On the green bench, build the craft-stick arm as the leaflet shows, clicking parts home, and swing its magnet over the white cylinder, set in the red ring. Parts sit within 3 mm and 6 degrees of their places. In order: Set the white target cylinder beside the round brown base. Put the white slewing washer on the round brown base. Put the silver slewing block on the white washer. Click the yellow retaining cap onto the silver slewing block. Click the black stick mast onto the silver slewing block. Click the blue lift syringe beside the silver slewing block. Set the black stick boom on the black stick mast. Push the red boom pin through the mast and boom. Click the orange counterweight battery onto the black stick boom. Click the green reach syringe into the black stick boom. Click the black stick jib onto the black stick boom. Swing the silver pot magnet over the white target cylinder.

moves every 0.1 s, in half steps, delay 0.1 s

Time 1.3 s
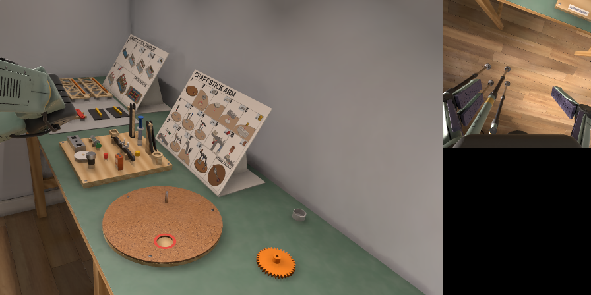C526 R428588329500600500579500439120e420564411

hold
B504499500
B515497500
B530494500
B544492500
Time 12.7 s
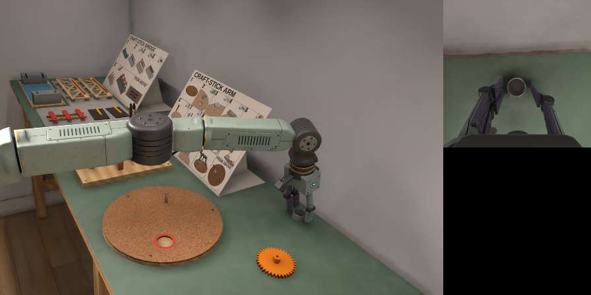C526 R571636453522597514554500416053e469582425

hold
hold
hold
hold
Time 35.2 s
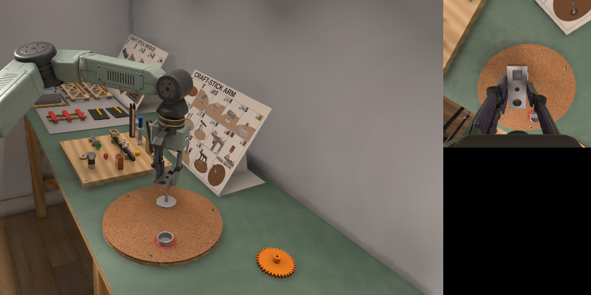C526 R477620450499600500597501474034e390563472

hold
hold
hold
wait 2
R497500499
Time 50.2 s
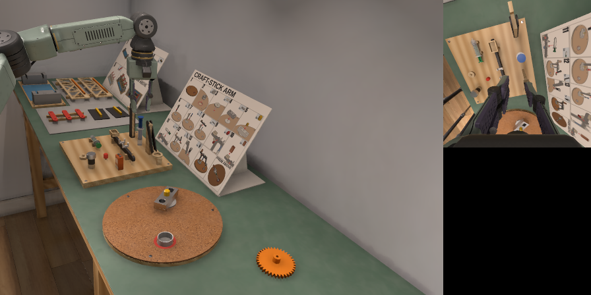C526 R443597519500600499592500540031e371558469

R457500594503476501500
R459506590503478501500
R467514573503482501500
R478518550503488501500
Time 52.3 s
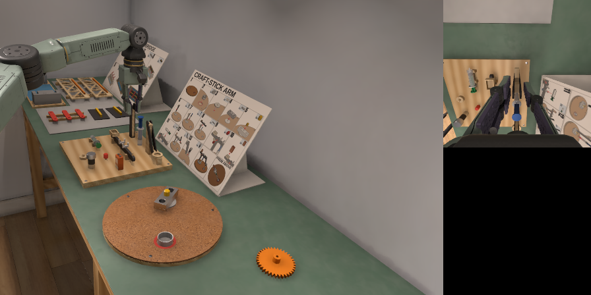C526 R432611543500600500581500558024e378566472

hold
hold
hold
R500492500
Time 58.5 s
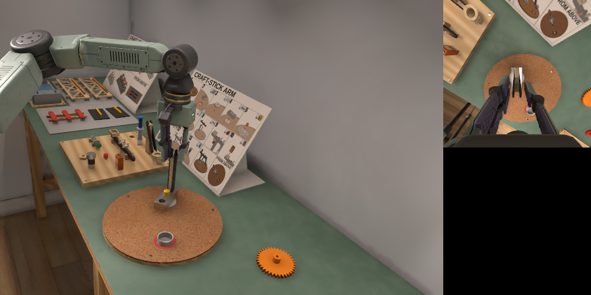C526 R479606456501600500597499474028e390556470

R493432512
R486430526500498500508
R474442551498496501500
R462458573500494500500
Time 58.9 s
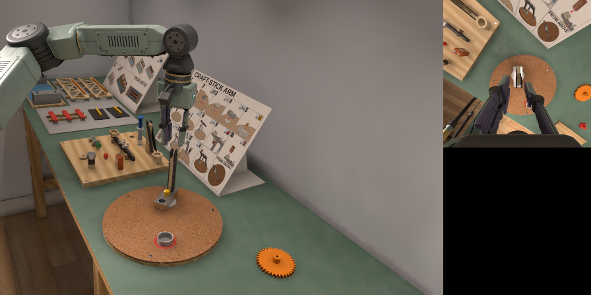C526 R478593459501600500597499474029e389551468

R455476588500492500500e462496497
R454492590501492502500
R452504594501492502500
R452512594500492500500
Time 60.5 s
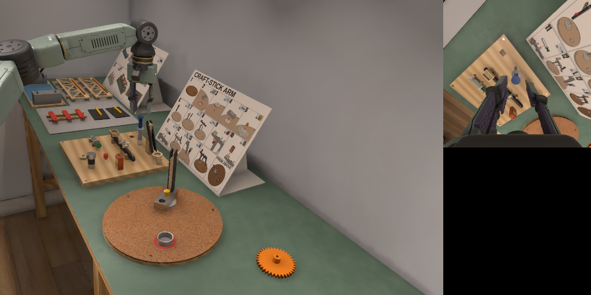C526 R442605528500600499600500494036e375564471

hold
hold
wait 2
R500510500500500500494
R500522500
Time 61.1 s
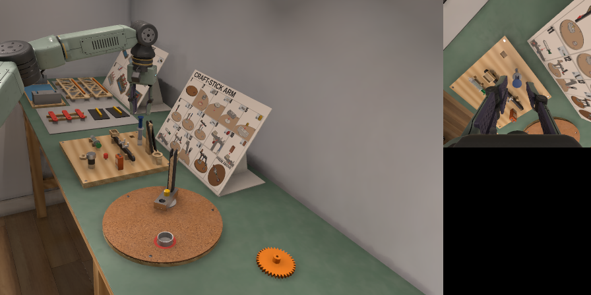C526 R442605529500600500600500495036e375564472

R500528500
R500524500
R501512497
R501504497
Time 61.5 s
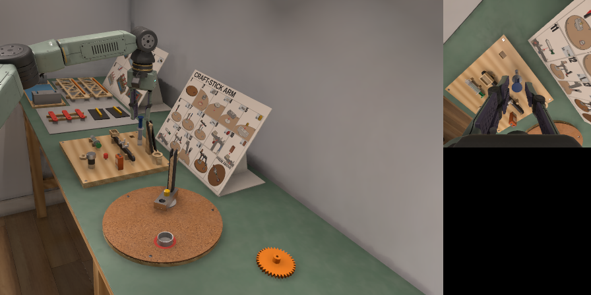C526 R442610529500600500600500495030e374566472

hold
hold
R501500502500500500481
hold
R500500500
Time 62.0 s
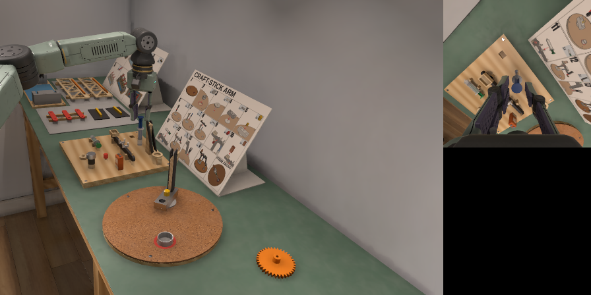C526 R442611529500600500600500495029e374566472

hold
hold
hold
R500490500
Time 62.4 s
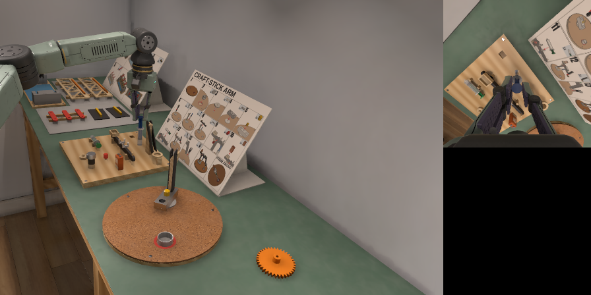C526 R442611529500600500600500495018e374566472

R500472500500500500504
R500460500
R500460500
R500472500
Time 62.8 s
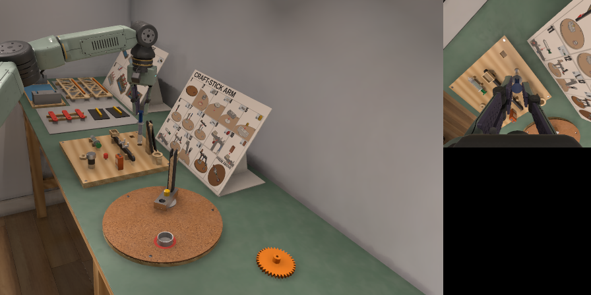C526 R442605529500600500600500494018e375564472

R500486500
hold
hold
hold
R499490481500498500500
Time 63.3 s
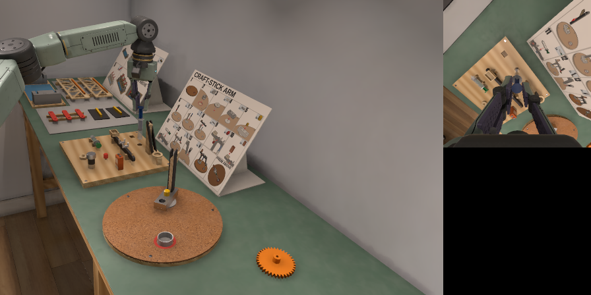C526 R442602529500600500600500495018e376562471

R500476457500496500500
R501466430500492500500
R502464410499490498500
R508466396499488498500
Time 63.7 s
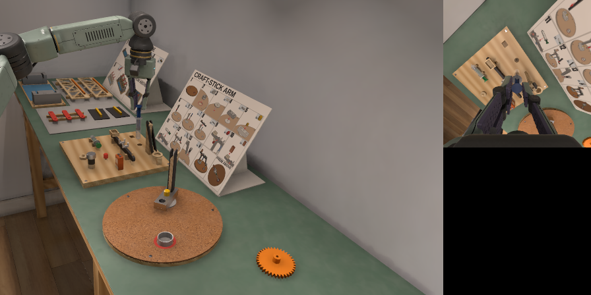C526 R442597518500600501600500499018e371560470

R513472393497488499500
R521480390497488502500e482472483
R525484392497488502500e490470485
R533486394497488499500
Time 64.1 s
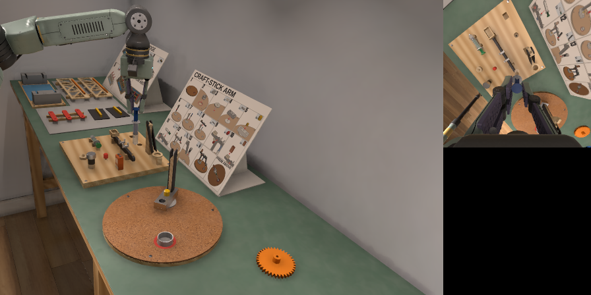C526 R445591495500600501600500508018e364554466

R536490395497488499500
R542496397497486499500
R549500400497486499500
R554504401498488501500e546492508
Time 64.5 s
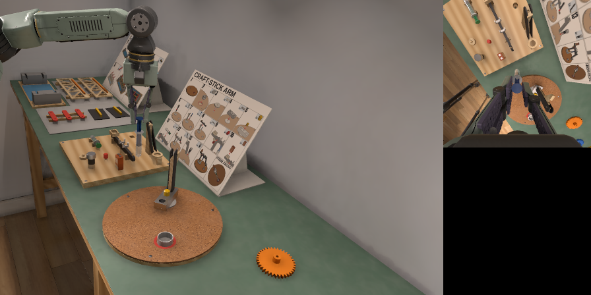C526 R453590473500600501598500517018e365549464

R559506405500488500500e558504514
R563512410499488498500e567504513
R567518412497488499500e577516518
R561526426497490499500e575518515
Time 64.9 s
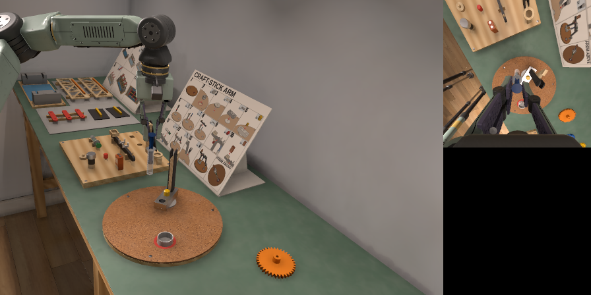C526 R466592453500600501597500526018e377547465

R551532442499492498500e559510506
R532536465
R514534486
R503524498
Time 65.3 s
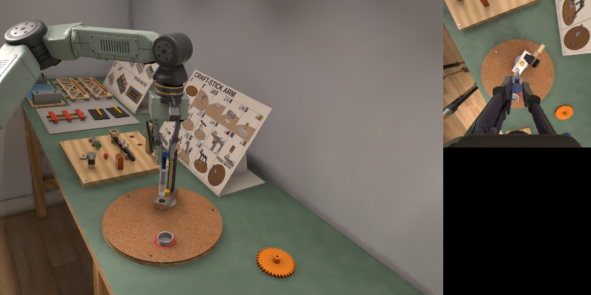C526 R475599442500600500595500531018e390550467

R500508500500498500500
hold
hold
R501506502
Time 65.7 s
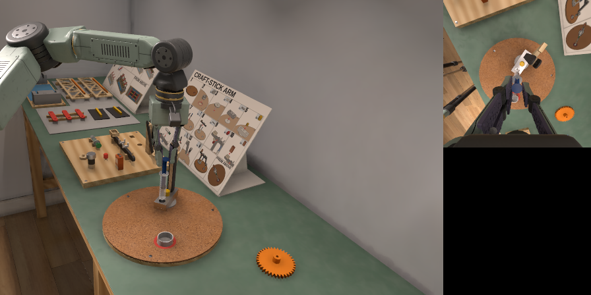C526 R475601442500600500595500532018e390551468

R501512502
R501518502
R500522500
R500524500
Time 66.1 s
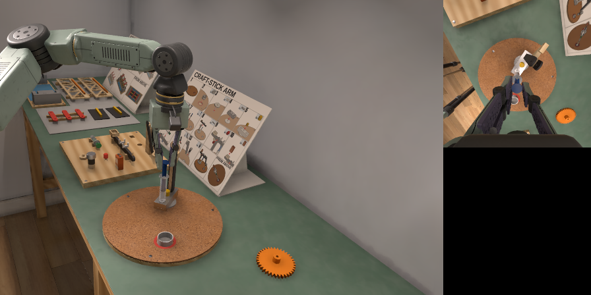C526 R476603443500600500595500531018e390552468

R500522500
R500514500
hold
hold
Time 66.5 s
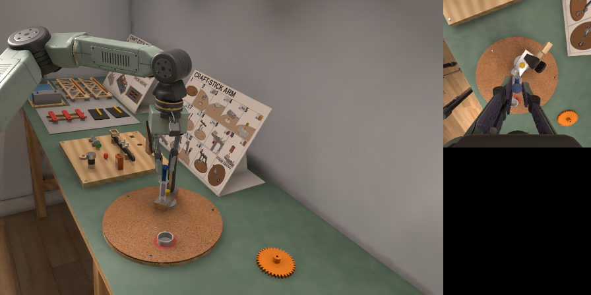C526 R476606442500600500595500531018e390554469

R500502500
R500496500
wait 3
R500498500500500500515
hold
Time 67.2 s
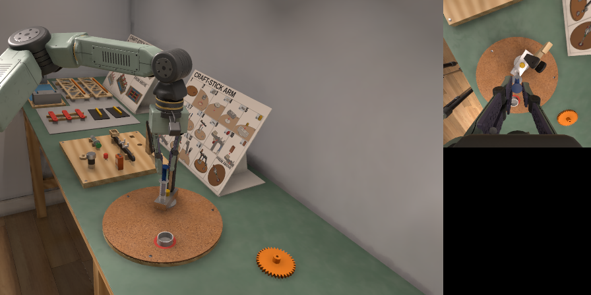C526 R476606442500600500595500531018e390554469

hold
hold
hold
hold
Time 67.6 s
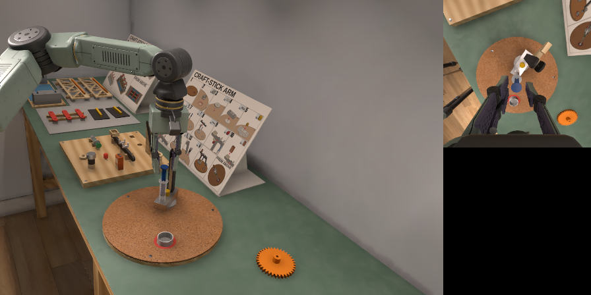C526 R476606442500600500595500531033e390553469

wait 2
R498476504
R494452509
R483442525500496500500
R469450547500494500506
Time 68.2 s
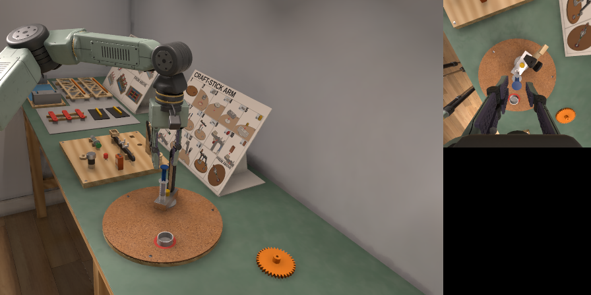C526 R475601443500600500595500531033e389552468

R454470569500494500500
R444490583500492500500
R442506589500490500500
R442516589500490500500
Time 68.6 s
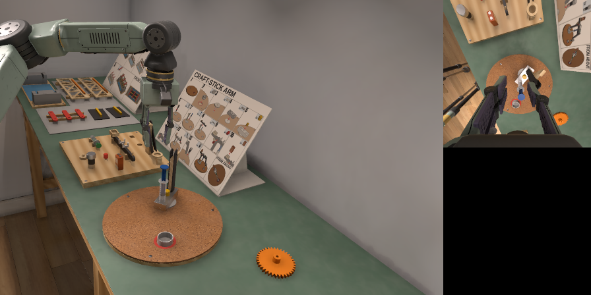C526 R466594457500600500593500536039e378552468

R443522588501490502500
R442526589501490502500
R442530586501492502500
R442534589501492502500
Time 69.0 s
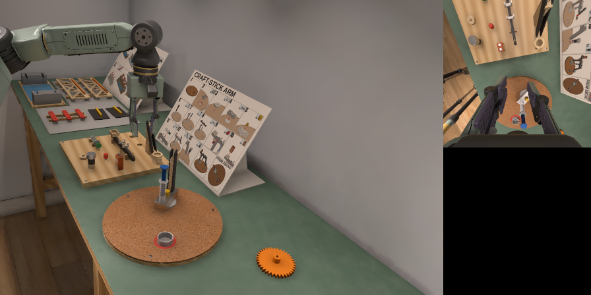C526 R454598475500600499590500543039e366557468

R445536587502492499500
R446536584502490499500
R446536581503490501500
R444538583501492502500
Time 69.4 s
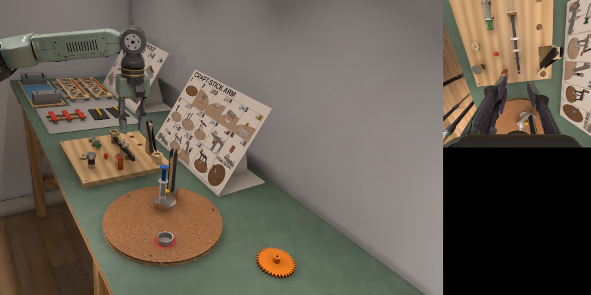C526 R442605494500600499587500548039e358564467

R444540585500492500500
R444542585502492499500
R446542584503492501500
R450538576503492501500
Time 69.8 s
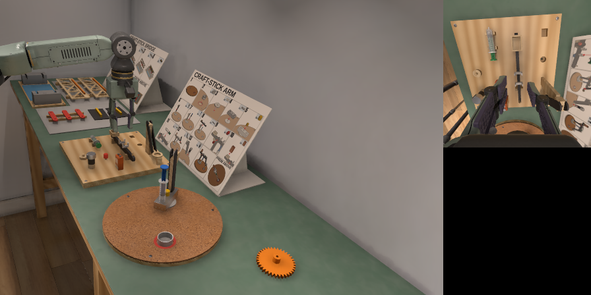C526 R430614512500600499584500554039e354569467

R459532565501492502500
R471522546501494502500
R485510524
hold
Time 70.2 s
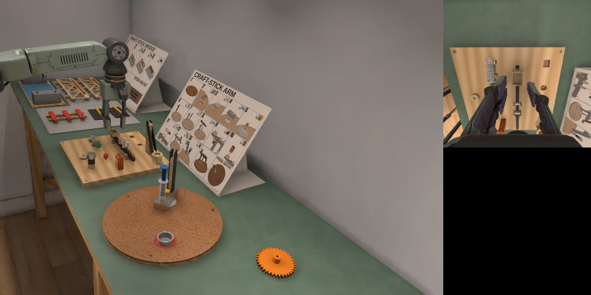C526 R421621526500600499581501558039e354573467

R502500499502500499500
hold
R500502500500500500494
R501514502
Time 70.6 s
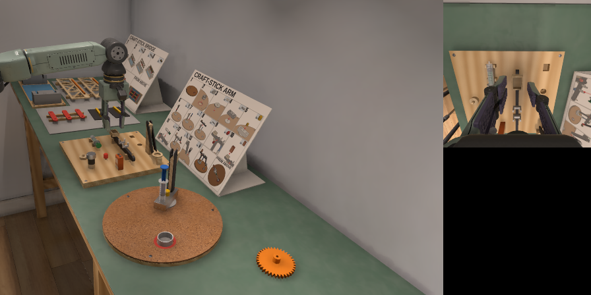C526 R420621527500600500581500558039e353573467

R503528501
R502534499
R500530500
R500518500
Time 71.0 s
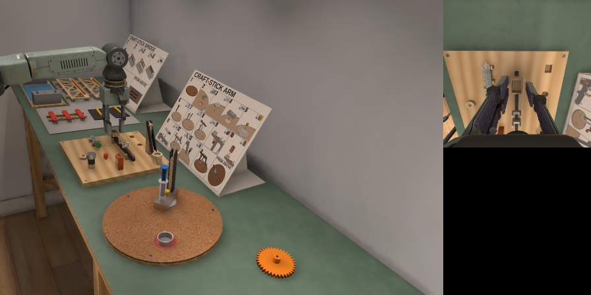C526 R420626527500600500581500558033e353575468

hold
hold
hold
R498498501500500500481
hold
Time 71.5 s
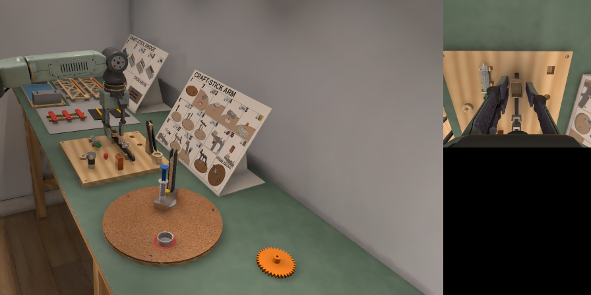C526 R420628527500600500581500558033e353576468

R500500500
hold
hold
hold
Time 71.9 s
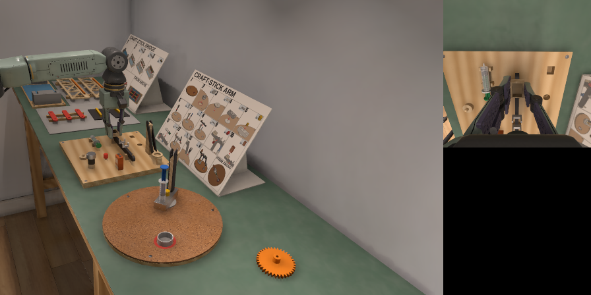C526 R420628527500600500581500558023e353576468

R500490500
R500470500
R500454500
R500452500
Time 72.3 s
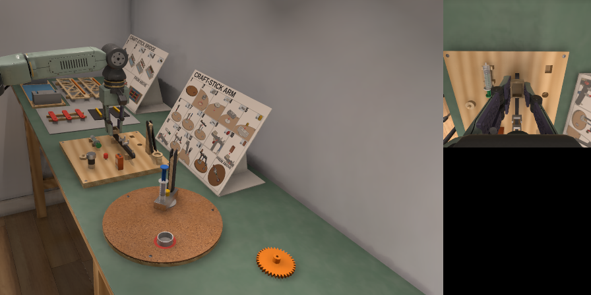C526 R420624527500600500581500558023e353575468

R500464500
hold
hold
hold
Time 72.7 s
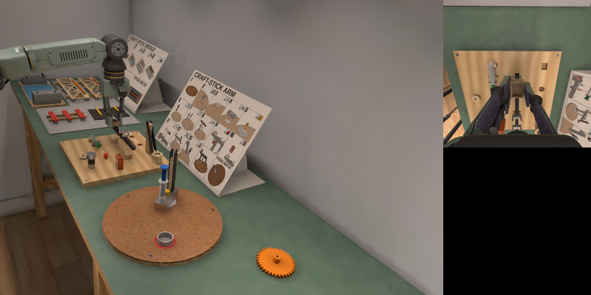C526 R420618527500600500581500558023e354571467

hold
R514490488500506500500
R530482473500512500500
R548470453500520500500
R562464442500526500500
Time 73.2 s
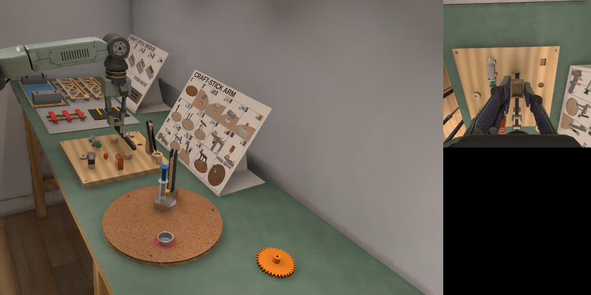C526 R423616524500600500584500555023e355570467

R569462435500528500500
R573462432499530498500
R573462430497530499500
R572464431498530501500
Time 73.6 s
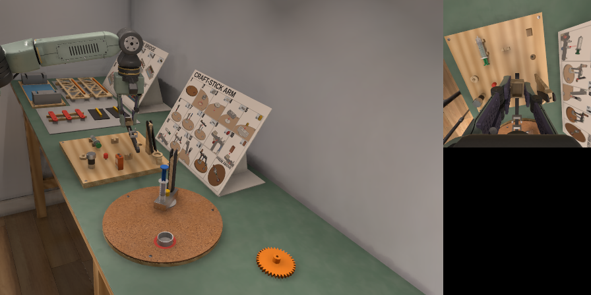C526 R437609511500600501593500537023e360566468

R573464432500530500500
R573464432499530498500
R572466431497530499500
R573466432500530500500
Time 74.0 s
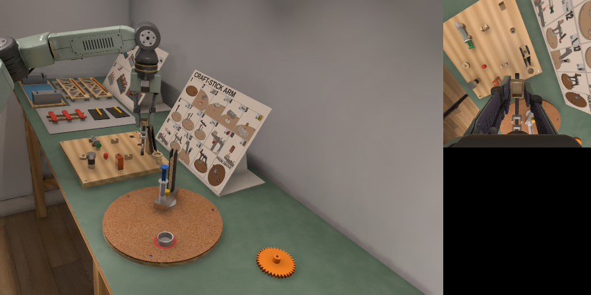C526 R453601496500600500599500515023e370562470

R576466430500530500500
R572468431499530498500
R573470430499530498500
R573472432500528500500
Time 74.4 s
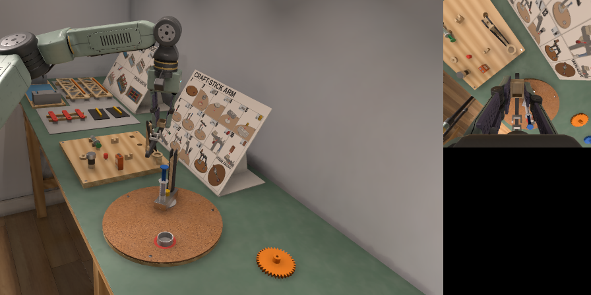C526 R468594481500600500600500493023e383558470

R560480446500524500500
R544490458499518498500
R525506476499510498500
R509518492500504500500
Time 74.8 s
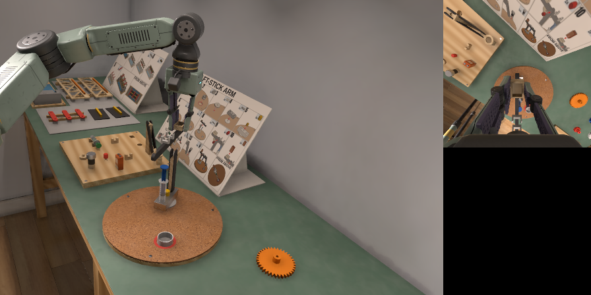C526 R481589469500600500597500475023e395555469

R502516499
R500506500
hold
hold
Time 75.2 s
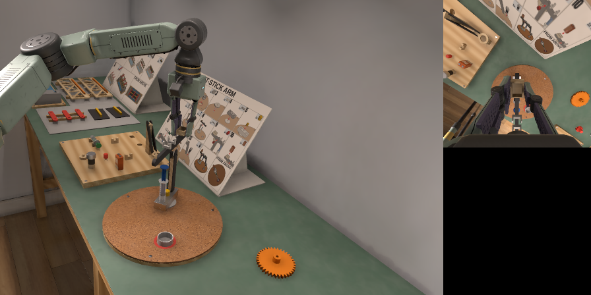C526 R483592468500600500596500473023e396556470

R500512500
R500522500
R500526500
R500526500
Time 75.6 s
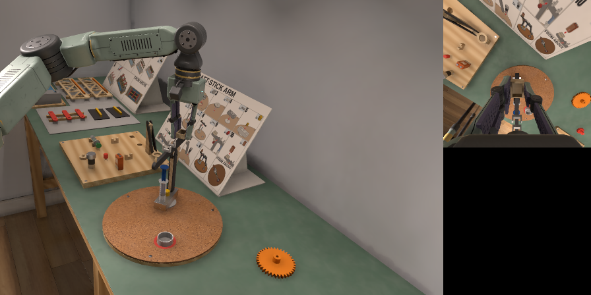C526 R483595468500600500596500474023e396557470

R500526500
R500530500
R500516500
hold
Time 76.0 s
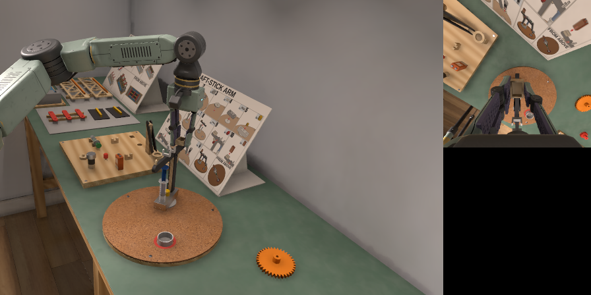C526 R483600468500600500596500473023e395560471

hold
R501500497504500499500
R501500497510500501500
R499498496514500500500
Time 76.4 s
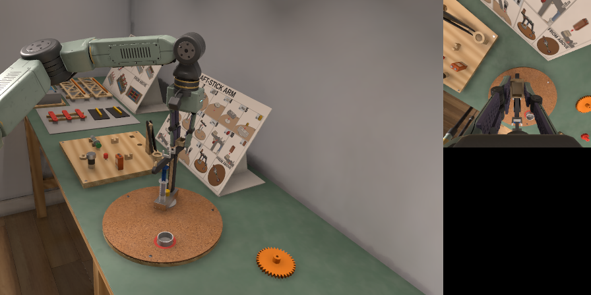C526 R483600468500600503596501473023e395560471

R501498497512500499500
R499500498507500500500
R500500500
hold
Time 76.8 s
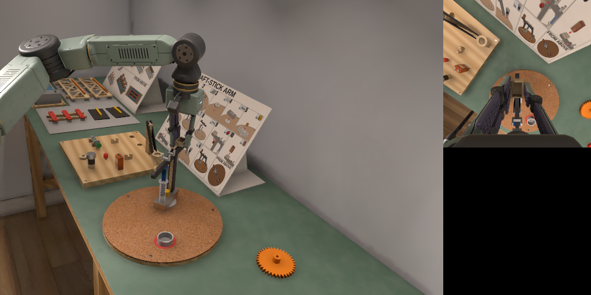C526 R482600467500600510596503473023e395558470

hold
R500500500500502500500
R501500502500504500500
hold
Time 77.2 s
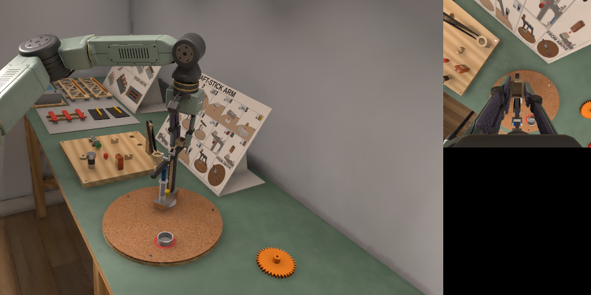C526 R483600467500600510596503472023e395558470

hold
hold
R500500500500500500515
R500500500500500500513
hold
